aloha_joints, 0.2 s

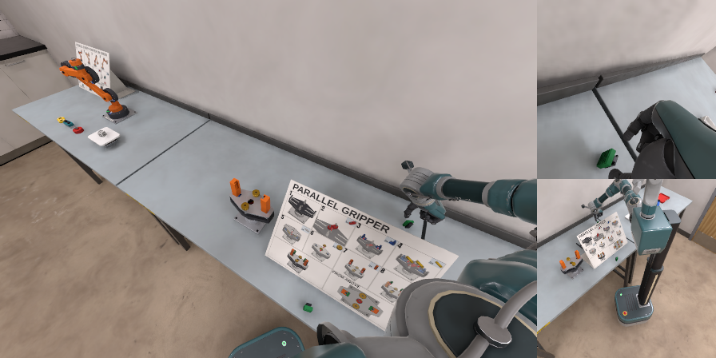R joints 70 90 -113 84 -123 66 -51, 280 -662 874, 1 1 -100, -43 -90 -1, 25, tips 15 19 124, 15 74 125, 6 44 74, -10 40 66, -21 39 59. Torso joints 800. Base. Camera 124 -35 1518, 61 -23 -76, -36 -93 0
[1.225, 1.566, -1.968, 1.462, -2.151, 1.146, -0.884, 0.26, 0.015, 0.019, 0.124, 0.015, 0.074, 0.125, 0.006, 0.044, 0.074, -0.010, 0.040, 0.066, -0.021, 0.039, 0.059, 0.800, 0.000, 0.000, 0.000]

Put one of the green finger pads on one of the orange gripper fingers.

[1.210, 1.545, -1.977, 1.437, -2.139, 1.128, -0.871, 0.27, 0.015, 0.019, 0.124, 0.015, 0.074, 0.125, 0.006, 0.044, 0.074, -0.010, 0.040, 0.066, -0.021, 0.039, 0.059, 0.800, 0.000, 0.000, 0.000]
